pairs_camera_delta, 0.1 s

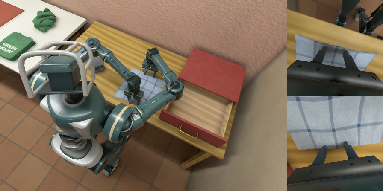R 45 -151 1229, -5 50 86, -95 -29 11, 54. L -62 36 1108, -6 52 85, -91 -37 16, 55. Base. Camera 1801, 6 -50 -86

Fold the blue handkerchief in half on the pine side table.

R: position x=-1 y=+4 z=+6 | L: position x=-2 y=+3 z=+6 | base forward=+0 left=+0 turn_left=+0.0
